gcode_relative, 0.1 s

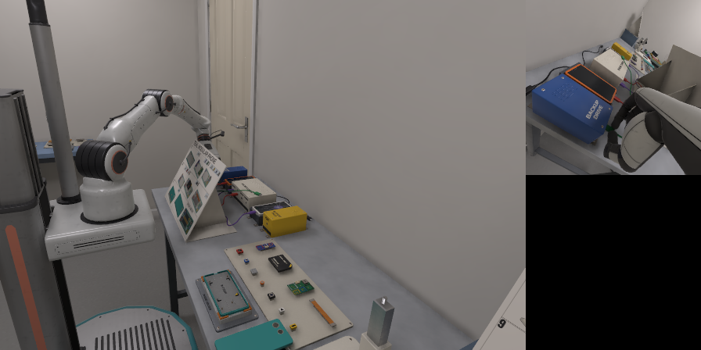R 539 412 33, 2 -2 -100, -2 -100 2, 0, tips 25 53 155, 26 81 156, 9 64 89, -15 61 79, -31 60 72. Base. Camera 96 -1029 590, 42 84 -33, 90 -44 4

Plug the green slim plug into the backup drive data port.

G91 G1 X1.6 Y-0.2 Z0.2
